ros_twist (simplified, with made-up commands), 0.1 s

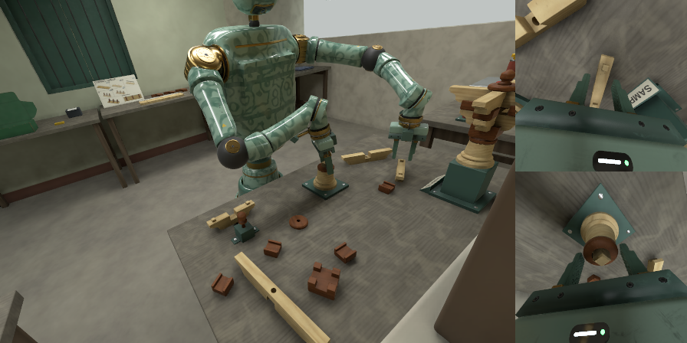R 396 -24 91, 13 16 -98, -76 65 0, 66. L 558 218 72, 0 0 -100, 96 30 0, 40. Base. Camera 788 -667 510, -67 55 -50, 68 72 -11

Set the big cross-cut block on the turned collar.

right_twist: {linear: {x: 0.001, y: -0.007, z: 0.052}, angular: {x: 0.00, y: 0.00, z: 0.00}}
right_gripper: {position: 0.066}
left_twist: {linear: {x: 0.006, y: 0.001, z: 0.001}, angular: {x: 0.00, y: 0.00, z: 0.00}}
left_gripper: {position: 0.040}
cmd_vel: {linear: {x: 0.000, y: 0.000}, angular: {z: 0.00}}
